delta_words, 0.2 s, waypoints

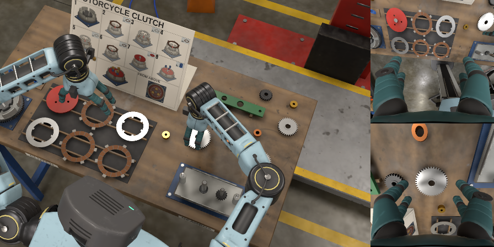R 59 1402 667, 0 100 1, -38 1 -93, 89, tips 19 -53 131, 19 53 131, -19 52 131, -19 -52 131. L -254 1157 643, 0 100 0, 96 0 -28, 112, tips 19 66 131, 19 -66 131, -19 -66 131, -19 66 131. Base. Camera 1466, 1 90 44, 100 -1 0

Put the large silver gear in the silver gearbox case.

R down 2 away 3 tipaway 0 open 1t500500500i500501500m500500499r500500499 L right 1 down 2 away 4 tipaway 0 B500500500
